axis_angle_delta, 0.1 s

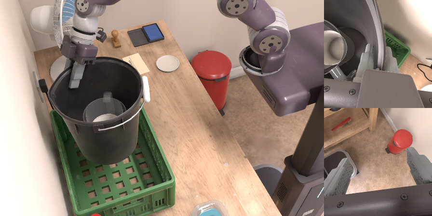R 347 -245 386, 39 48 -78, 90 -38 22, 94. L 172 735 381, -29 46 -84, 89 44 -7, 18. Camera -632 748 1182, 60 -21 -77, -35 -94 -2

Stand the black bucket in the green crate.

right position: 0.0 -0.1 0.0; rotation: 0.90 -0.33 -0.27 0.1
left position: 0.3 1.2 0.3; rotation: 0.08 0.89 -0.45 0.8; gripper: 0.0
